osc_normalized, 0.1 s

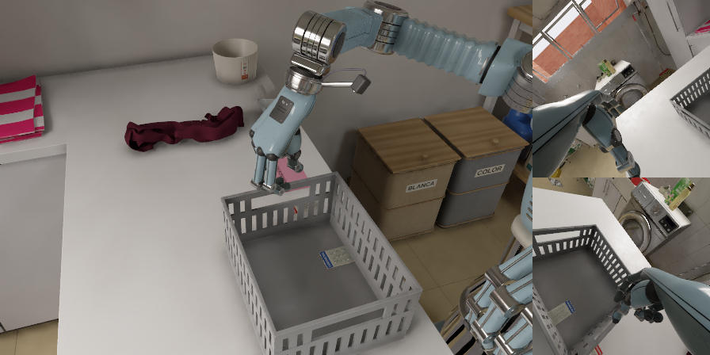R 576 -196 1001, -40 -16 -90, 84 33 -43, 23, tips 17 69 126, 26 109 127, 7 109 127, -9 63 72, -21 61 63. L 495 245 1175, 0 0 -100, -100 0 0, 108, tips 16 -23 126, 25 -155 127, 6 -155 127, -11 -156 122, -28 -156 103. Camera 805 397 1523, -23 -73 -64, -95 30 0

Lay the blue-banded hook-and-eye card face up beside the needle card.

[0.013, 0.150, -0.006, 0.003, 0.002, 0.074, 0.56, 0.000, 0.000, 0.000, 0.000, 0.000, 0.000, 0.000, 0.000, 0.000, 0.000, 0.000, 0.000, 0.000, 0.000, 0.000, 0.000, 0.000, 0.000, 0.000, 0.000, 0.000, -1.00, 0.000, 0.000, 0.000, 0.000, 0.000, 0.000, 0.000, 0.000, 0.000, 0.000, 0.000, 0.000, 0.000, 0.000, 0.000]
